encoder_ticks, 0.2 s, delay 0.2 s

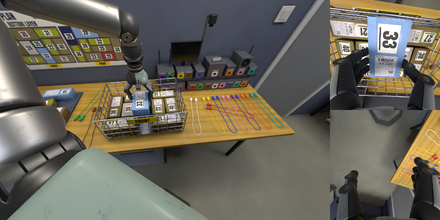R joints 165 39 -141 108 -84 51 75, 439 -306 394, 0 0 -100, 48 88 0, 126, tips 0 -75 145, 23 74 147, 0 74 147, -23 74 147. L joints -25 135 21 117 -61 31 90, 452 358 213, -3 0 -100, -60 80 2, 72, tips 0 47 145, 23 -43 146, 0 -43 146, -23 -43 146. Torso joints 691. Base. Head 29 49. Camera 123 38 615, 58 32 -75, 48 -88 0
3923,2486,444,3278,1097,2624,2904,126,0,-75,145,23,74,147,0,74,147,-23,74,147,1761,3585,2289,3380,1358,2403,3073,72,0,47,145,23,-43,146,0,-43,146,-23,-43,146,691,0,0,2048,2374,2602

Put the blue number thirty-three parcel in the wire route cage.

3924,2487,444,3280,1097,2624,2904,126,0,-75,145,23,74,147,0,74,147,-23,74,147,1649,3568,2280,3388,1428,2299,3096,57,0,32,143,23,-34,146,0,-34,146,-23,-35,146,691,0,0,2048,2373,2602
